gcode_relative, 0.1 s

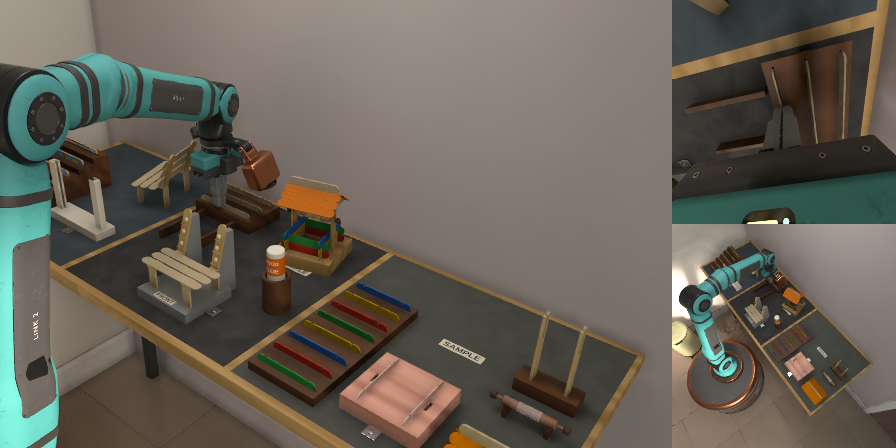R 657 285 47, 0 0 -100, 99 13 0, 1. Camera -119 -835 735, 63 61 -48, 71 -70 4

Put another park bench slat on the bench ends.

G91 G1 X0.0 Y0.0 Z0.0 A0.0 B0.0 C0.0 S0.0
